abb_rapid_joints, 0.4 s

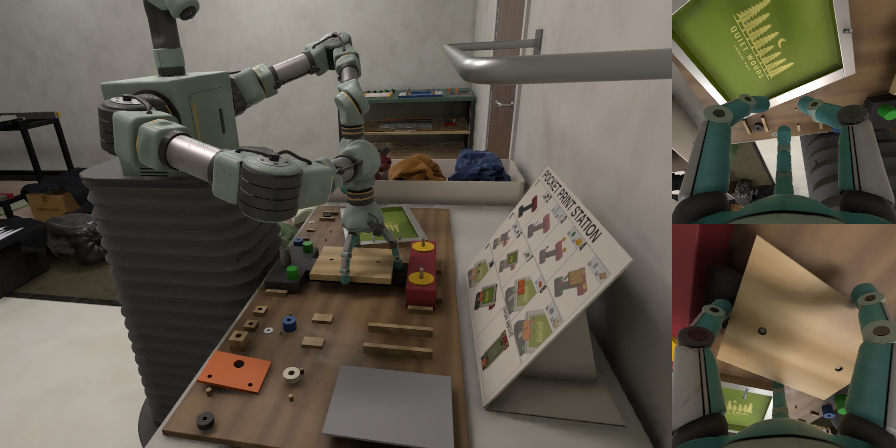R joints 78 26 -92 102 -137 102 45, 485 -88 55, 5 0 -100, -100 0 -5, 142, tips 0 -71 149, 79 35 144, -79 35 144. L joints 114 36 -126 122 -104 73 -13, 416 179 140, 0 0 -100, 34 -94 0, 39, tips 0 27 147, 24 -14 146, -24 -14 146. Torso joints 330. Base. Camera 623 -947 521, -21 90 -39, 98 21 -6
T_ROB_R: MoveAbsJ [77.8,26.0,-91.6,101.6,-137.2,102.3,44.7], vmax, fine, tool0;
T_ROB_R: g_MoveTo 142.1;
T_ROB_R: Set_thumb [0.0,-71.0,149.4];
T_ROB_R: Set_index [79.5,34.8,143.9];
T_ROB_R: Set_middle [-78.6,34.6,144.2];
T_ROB_L: MoveAbsJ [114.2,36.4,-126.1,121.9,-104.2,73.4,-12.6], vmax, fine, tool0;
T_ROB_L: g_MoveTo 38.6;
T_ROB_L: Set_thumb [0.0,27.0,146.6];
T_ROB_L: Set_index [23.7,-13.7,146.2];
T_ROB_L: Set_middle [-23.9,-13.7,146.5];
Set_torso [330.1];
Set_base [0.0,0.0,0.0];

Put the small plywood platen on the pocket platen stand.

T_ROB_R: MoveAbsJ [77.8,26.9,-92.2,105.7,-141.5,101.8,48.6], vmax, fine, tool0;
T_ROB_R: Set_thumb [0.0,-92.5,140.1];
T_ROB_R: Set_index [82.9,47.0,137.6];
T_ROB_R: Set_middle [-82.0,46.2,139.0];
T_ROB_L: g_MoveTo 38.2;
T_ROB_L: Set_thumb [0.0,26.7,146.6];
T_ROB_L: Set_index [23.8,-13.7,146.1];
T_ROB_L: Set_middle [-23.9,-13.8,146.4];
